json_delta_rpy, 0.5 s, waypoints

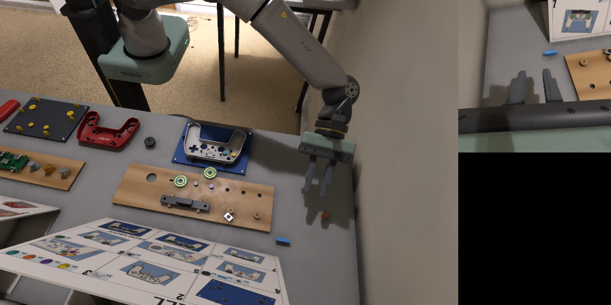R 627 -459 90, -8 -82 -57, -100 9 1, 23. Base. Camera 489 -742 615, -11 54 -83, 98 20 0

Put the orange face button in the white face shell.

{"arm": {"position": {"x": 39.4, "y": -17.9, "z": -21.0}, "rotation": {"roll": -0.2, "pitch": -0.1, "yaw": 15.2}}, "base": {"forward": 0.7, "left": 0.0, "turn_left": 0.0}}
